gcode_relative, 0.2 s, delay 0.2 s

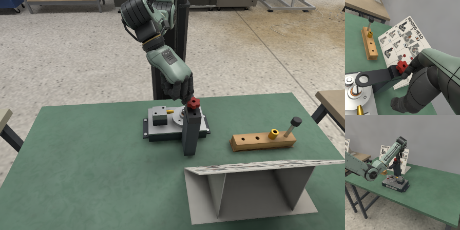R 690 -88 256, 1 0 -100, 76 65 1, 35, tips 19 17 149, 19 90 149, 8 53 90, -13 48 80. Base. Camera 1158 -183 677, -67 12 -73, 16 99 2

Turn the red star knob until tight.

G91 G1 X6.4 Y13.5 Z-0.1 A0.4 B0.0 C4.9 S36.1
M100 (index) 0.2 3.5 0.5
M100 (base) -0.2 0.0 0.0
